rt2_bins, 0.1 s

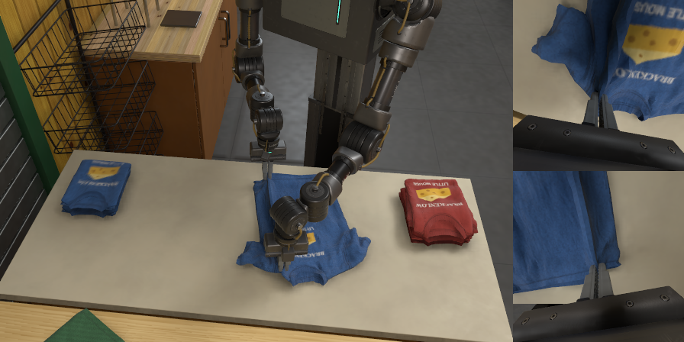R 311 -24 44, 11 6 -99, 68 -73 3, 3. L 576 221 44, 3 -2 -100, -68 73 -4, 5. Base. Camera 1289 663 1205, -58 -43 -69, -59 80 0

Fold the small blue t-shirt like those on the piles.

0 127 129 134 133 124 128 255 127 129 134 126 128 128 240 128 128 128
